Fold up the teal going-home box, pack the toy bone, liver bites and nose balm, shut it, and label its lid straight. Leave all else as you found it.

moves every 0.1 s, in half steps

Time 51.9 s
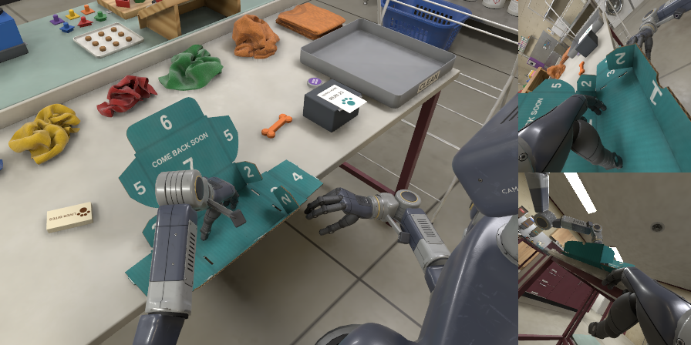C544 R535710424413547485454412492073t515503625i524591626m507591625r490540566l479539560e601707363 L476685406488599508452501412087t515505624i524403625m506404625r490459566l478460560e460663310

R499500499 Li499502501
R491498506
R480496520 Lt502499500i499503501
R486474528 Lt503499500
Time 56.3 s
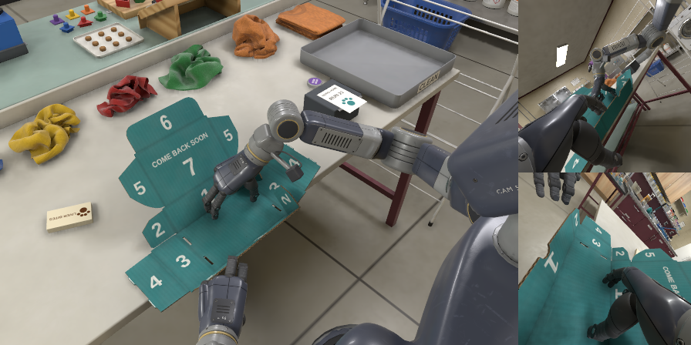C544 R484685415493599512411499455083t515498624i524596625m507596625r490540566l479539559e581660435 L488678354498579561492561421083t515503624i524404625m506404625r490459566l478460560e537705303

R501524499500500500500 L480548466510492493500e544478564
R503520500 L463570474517488492500e539482534
Ri500499500 L452588486521486490500e537486514
L469562494513490493500e520496497
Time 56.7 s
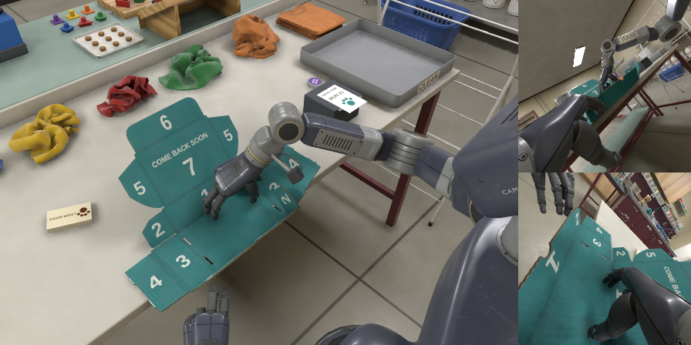C544 R484685415492599512411498455084t514497624i523596625m507596625r490540566l479539559e581661434 L480694350497570571503571430083t515503624i524404625m506404625r490459566l478460560e546701314

L490520499
L497502500
Rt502501501
Ri501500501
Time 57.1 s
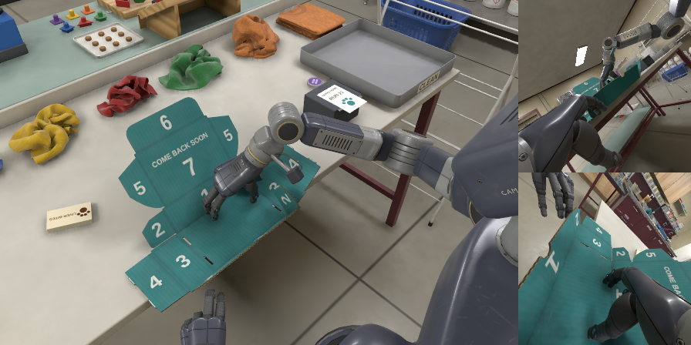C544 R484685415492599512411498455084t514497624i523596625m507596625r490540566l479539559e581661434 L479695350496570571503571430083t515503624i524404625m506404625r490459566l478460560e547701313

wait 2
Rt502499500
R503520500t501504501i500498500m500497500r500500499
Rt501509501i500495500m500495500r500500497l500500498
Rt501515501i500493501m500493500l501500497 L496496504
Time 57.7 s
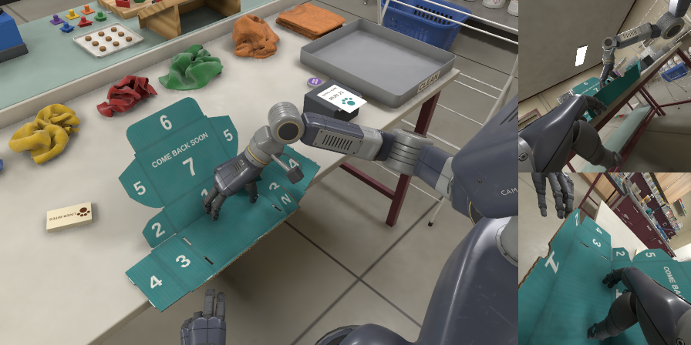C544 R484685415492599512411498455082t514498625i523595625m506593625r490540565l479539559e581661434 L479694350496570571503571430083t515503624i524404625m506404625r490459566l478460560e547701313

Rt501514501i500493501r500500497 L490494510499498499500e496506482
Rt501511501i500494501m500499500r500500497l501501497 L477492520e485514459
Rt501507501i500495501m500502500 L465488524e465520439
Rt502504500i500496500m500504500r500500497l500500498 L463482520489510500500
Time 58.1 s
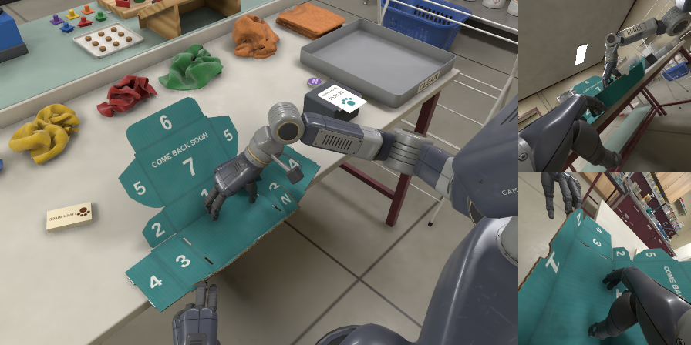C544 R484685415492599512411499455077t513501625i523596625m506590625r491540561l479540555e581661434 L474693354496571570504570429083t515503624i524404625m506404625r490459566l478460560e543704304

Rt502502500i500498500m500504500l500501498 L469478517475518500500
Rt502501500r499501499l500501499 L473476513467522501500
Rt502501500m500502500l500500501 L477476511465524504500
Rt502500500i501499501r499501502 L479474513465524507500
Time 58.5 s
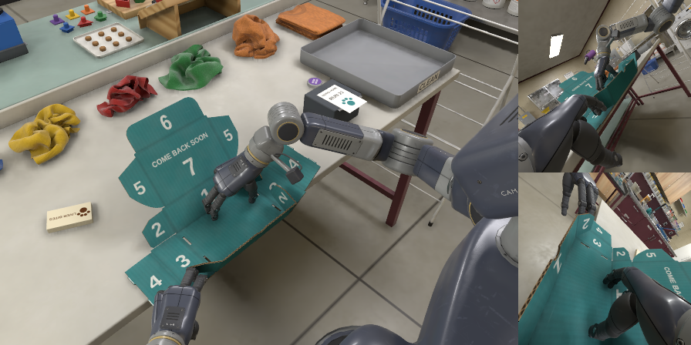C544 R484685414492599512411499455080t513499624i523595625m507594625r490541560l479541554e581661434 L469688356506586551490551415083t515503624i524404625m507405625r490459566l478460560e512704279

Rm500501500l500499503 L480474514465524507500
Ri501500500m500501500r500500503 L482472518459526510500
Rt502500500 L480466525453532515500
Rr500500502l501500502 L481464530450536518500
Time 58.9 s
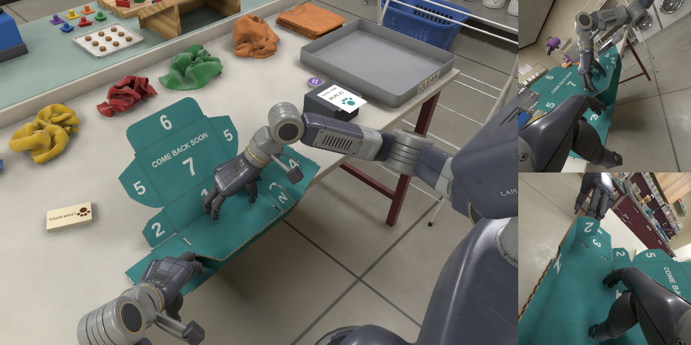C544 R484685414492599512411498455081t513499624i523595625m507595626r490541563l478540557e581661434 L464682359506598519467520408083t515503624i524404625m506405625r490459566l478460560e477686275

L490466541460542517500
Rr500500501 L501472552476552515500m500499500e423408576
L515484552489542508500m500498500e457440565
L530496544497518503500
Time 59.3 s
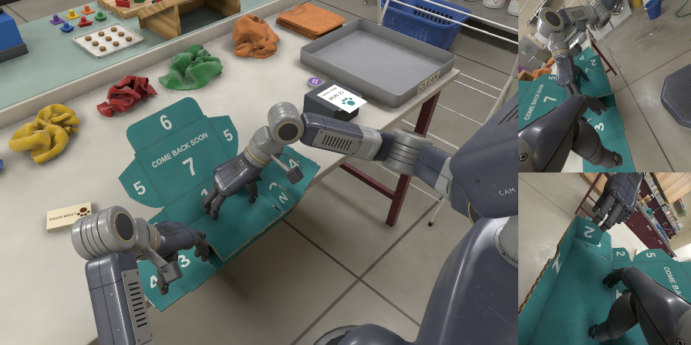C544 R484685415492599512411498455081t514499624i523595625m507595625r490541564l479540558e581661434 L464677368498600497437497422083t515503624i524404625m506404625r490459566l478460560e459666290

Rr500500501 L535506533
L534510520
L528512511500500500500i500498500m500501500
L523514506
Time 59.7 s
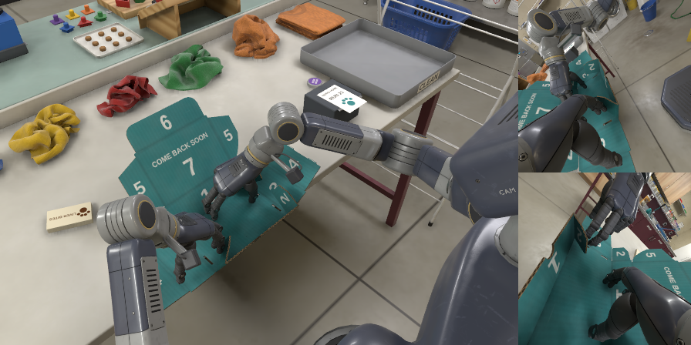C544 R484685415492599512411498455081t513499624i523595625m507595626r490541565l479540558e581661434 L471678373498600497436496423083t515503624i524406625m506403625r490459566l478460560e460667294

Rm500501500 L517512503
L510508501i500498500
L504504501
hold
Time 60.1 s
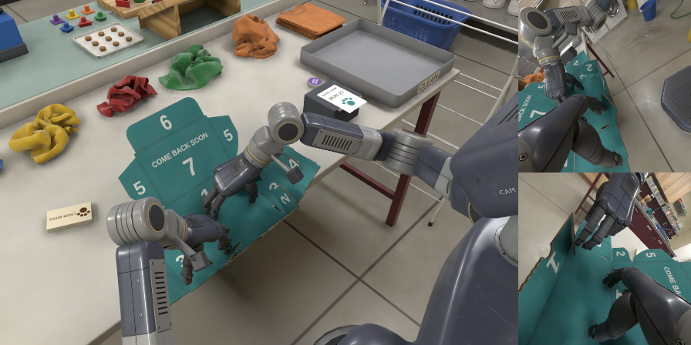C544 R484685415492599512411498455082t514499624i523595625m507596626r490541565l479540558e581661434 L473680374498600497436496423084t515503624i523404626m506404625r490459566l478460560e461669294

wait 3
Li501500499
L500502500
hold
hold
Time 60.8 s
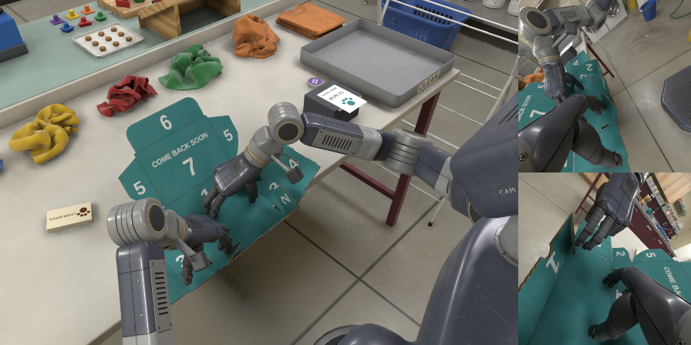C544 R484685415492599512411498455082t514499624i523595625m507596626r490541565l479540558e581661434 L473680374498600497436496423084t515503624i524403625m506404625r490459566l478460560e461669294

L497498500
L486490497
L473482490i500501501
L465480479
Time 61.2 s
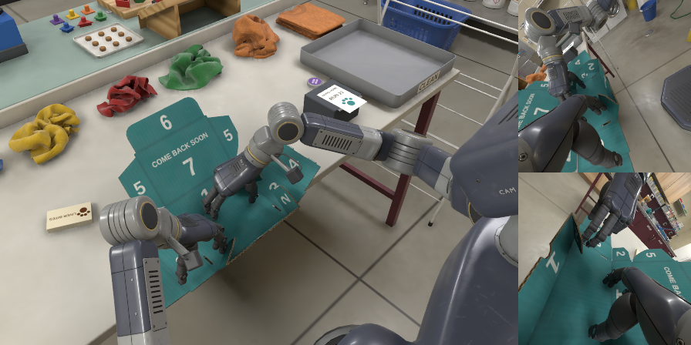C544 R484685415492599512411498455082t514499624i523595625m507596626r490541565l479540558e581661434 L470678373498600497436496423084t515503624i524403625m506404625r490459566l478460560e460668293

L462484467
L466492449e500496460
L469498440e500492449
L458498477501500501500e493482476
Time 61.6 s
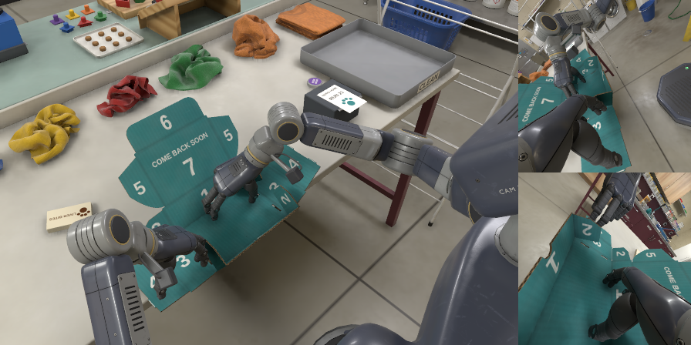C544 R484685415492599512411498455082t513499624i523595625m507596626r490541565l479540558e581661434 L462676363498600497436497423083t515503624i524404626m506404625r490459566l478460560e460666285

L441496520503502506500t500501500i500499500m500499500e484472513
L433498538503502506500e483470531
L431500538503500506500i500499500e486472534
L429500536503500506500e487470535
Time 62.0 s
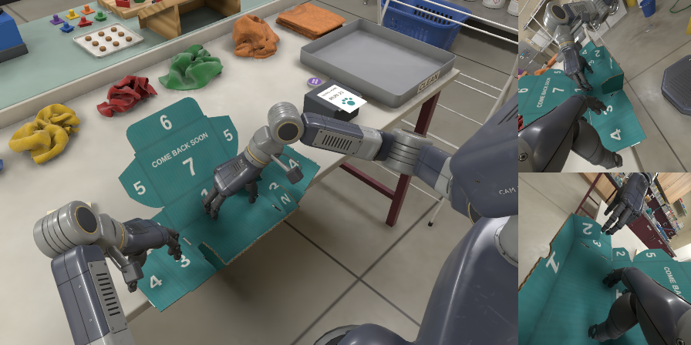C544 R484685415492599512411498455082t514499624i523595625m507596626r490541565l479540558e581661434 L447676369495600500436496424085t515504624i524403626m506403625r490459566l478460560e457660290

L431500535504500504500i500499500m500499500e489470537
L432502536504500504500e490468538
L432506539503500506500t500501500m500499500
L439510546503500506500
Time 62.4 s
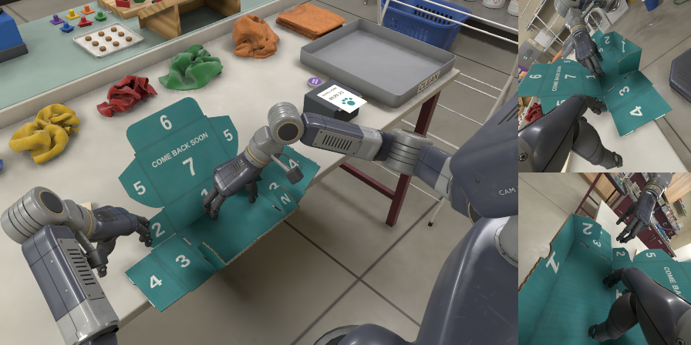C544 R484685415492599512411498455082t513499624i523595625m507596626r490541565l479540558e581661434 L431676377492600502436496424086t515504624i524402626m506402625r490459566l478460560e454652299

L450516552504498504500t500501500i500499500m500499500
L479528558506498503500
L508534554506500503500t500499500m500501500
L524516516507500504500t500494501i499503500m500503500r500500499l501500499
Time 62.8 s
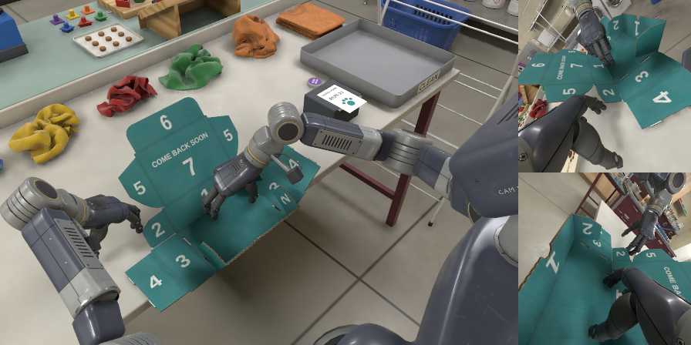C544 R484685415492599512411498455082t513499624i523595625m507596626r490541565l479540558e581661434 L426682389490599506436498423088t515505624i524401626m506402625r490459566l478460560e455650310

L530492476513500507500t500497500i500503500r499500500l500501500
L530484465516500507500t500494501m500503500e503538432
L531486472517502506500t500486501i500506501m500507500r500500497l500500498
L537488480517502506500t501476500i500512501m500512499
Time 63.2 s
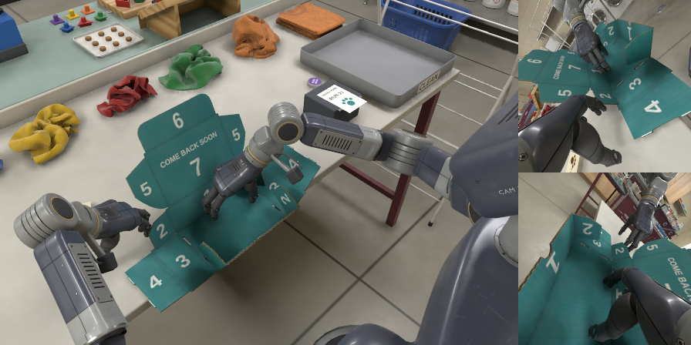C544 R484685415492599512411498455082t513499624i523595625m507596626r490541565l479540558e581661434 L432680384485597516436503423076t515497625i523405626m506406625r490460565l478461559e456659297

L540488489518502507500t501476499i500512501m500512499l501499497
L542488497521504507500t501476496i500513500m500513499r500500497l501499497
L542490506520504506500t499517499i501494499m500494501r500500502l500500502
L541496513513502504500i501489498m500491501r500500502l500501503
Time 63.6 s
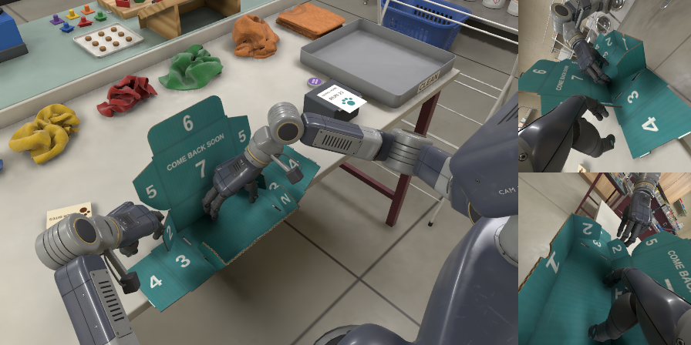C544 R484685415492599512411498455082t513499624i523595625m507596626r490541565l479540558e581661434 L441677384480593531434511426038t516473624i523420627m506419625r490459562l479460556e460668290

L541500519i501485498r500500504l500501503
L542506523i501490498
L544512524i500497500l500500501e503506508
L538516527496500501500i500503501
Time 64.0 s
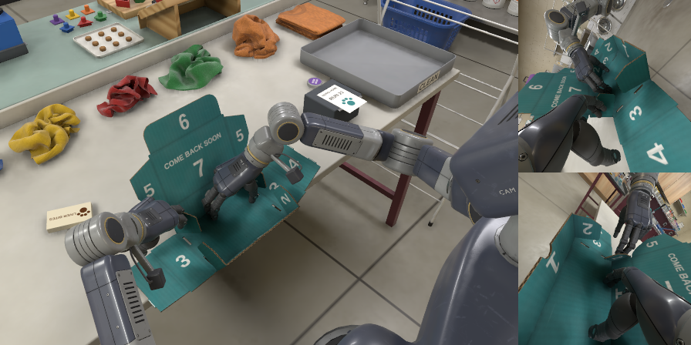C544 R484685415492599512411498455082t513499624i523595625m507596626r490541565l479540558e581661434 L450678388479592533434512426074t515497624i524405624m506411626r490460566l479461559e462671291

L528516526494498503500m500497500
L518514521496498504500
L513512516496498504500m500497500
L508508511i500501500
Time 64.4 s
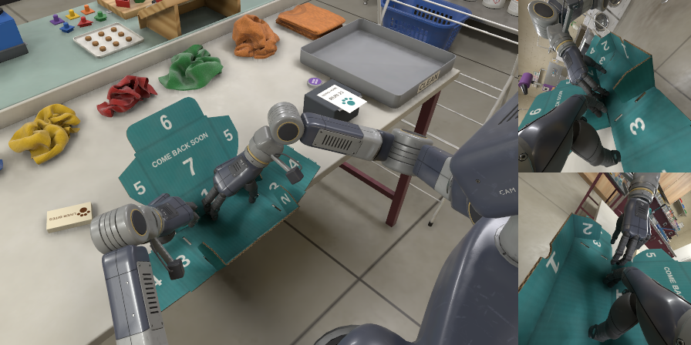C544 R484685415492599512411498455082t513499624i523595625m507596626r490541565l479540558e581661434 L454681392476593529435507425073t515498624i524409626m506410625r490460566l479461560e462671294

L504506507m501497500
hold
hold
Lm500498500
hold
